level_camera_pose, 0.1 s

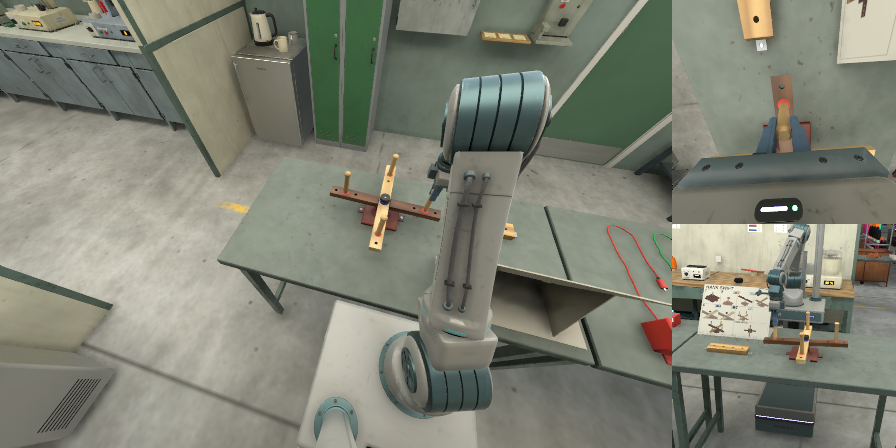R 330 564 519, 0 100 -1, -27 -1 -96, 18. Base. Camera 727, 0 82 58, 100 0 0
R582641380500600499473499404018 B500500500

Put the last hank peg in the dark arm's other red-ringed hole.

R582643380500600499473499404000
